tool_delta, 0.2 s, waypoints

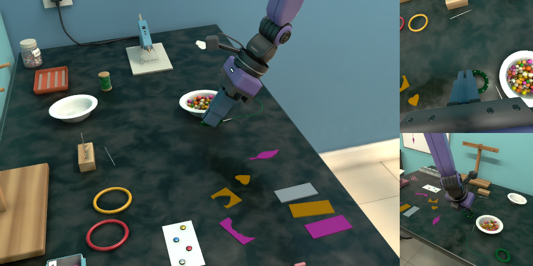R -7 507 834, -60 79 -13, -21 0 98, 3. Camera 563, -3 55 84, 100 6 0

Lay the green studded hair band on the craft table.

R507494499500500500503
